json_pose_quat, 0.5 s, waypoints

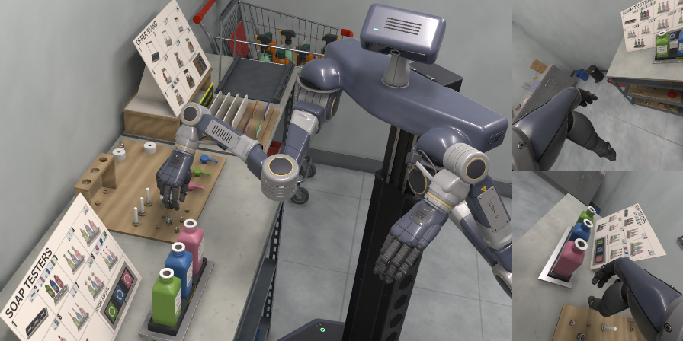R 485 -285 171, 0 0 -100, 90 44 0, 23, tips 15 28 124, 24 66 125, 6 66 125, -10 40 66, -21 39 59. L 349 351 381, 0 0 -100, -100 0 0, 96, tips 15 12 123, 21 -106 124, 4 -106 125, -13 -107 122, -28 -104 102. Base. Camera 1238 943 1286, -52 -63 -57, -80 60 6
{"right": {"position": [0.485, -0.285, 0.171], "rotation": [0.002, 0.527, 0.850, -0.001], "gripper": 0.023, "thumb": [0.015, 0.028, 0.124], "index": [0.024, 0.066, 0.125], "middle": [0.006, 0.066, 0.125], "ring": [-0.010, 0.040, 0.066], "little": [-0.021, 0.039, 0.059]}, "left": {"position": [0.349, 0.351, 0.381], "rotation": [0.002, 0.707, -0.707, 0.000], "gripper": 0.096, "thumb": [0.015, 0.012, 0.123], "index": [0.021, -0.106, 0.124], "middle": [0.004, -0.106, 0.125], "ring": [-0.013, -0.107, 0.122], "little": [-0.028, -0.104, 0.102]}, "base": [0.000, 0.000, 0.000]}

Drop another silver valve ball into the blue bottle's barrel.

{"right": {"position": [0.419, -0.371, 0.090], "rotation": [-0.001, 0.482, 0.876, 0.000], "little": [-0.021, 0.040, 0.059]}}
